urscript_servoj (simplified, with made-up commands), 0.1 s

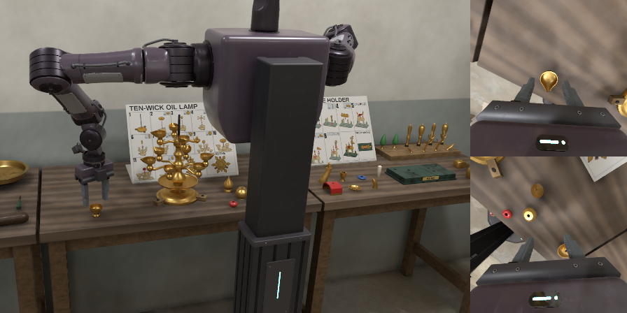R joints 101 38 -126 120 -60 -6 -65, 369 -152 920, 0 1 -100, 79 -61 0, 62. L joints 77 84 -114 107 -54 -12 -44, 328 418 841, 0 1 -100, 45 -89 0, 57. Torso joints 811. Base. Camera -1130 516 1536, 87 -34 -35, -34 -94 6
right: servoj([1.7619, 0.6648, -2.1984, 2.0885, -1.0448, -0.1117, -1.1395])
right: rq_move(112)
left: servoj([1.3410, 1.4655, -1.9968, 1.8721, -0.9411, -0.2145, -0.7637])
left: rq_move(123)
set_torso([0.811])
set_base([0.000, 0.000, 0.0000])

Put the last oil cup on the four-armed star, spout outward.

left: servoj([1.3054, 1.4247, -2.0091, 1.8248, -0.8947, -0.2025, -0.7667])
set_base([0.000, 0.000, 0.0002])
